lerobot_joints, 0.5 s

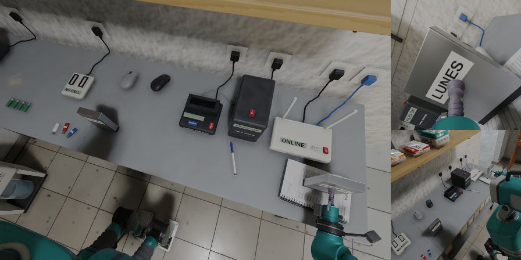R joints 62 76 -59 30 -147 -57 109, 450 -674 104, 100 1 3, 2 -69 -72, 40. Torso joints 380. Camera 300 -317 725, 34 17 -93, 29 -95 -7
{"j1.pos": 62.0, "j2.pos": 76.0, "j3.pos": -59.2, "j4.pos": 29.9, "j5.pos": -147.1, "j6.pos": -56.7, "j7.pos": 108.5, "grip.pos": 100, "t1.pos": 379.7}

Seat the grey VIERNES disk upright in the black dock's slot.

{"j1.pos": 40.7, "j2.pos": 90.8, "j3.pos": -61.7, "j4.pos": 56.9, "j5.pos": -114.8, "j6.pos": -57.9, "j7.pos": 87.5, "grip.pos": 100, "t1.pos": 379.7}
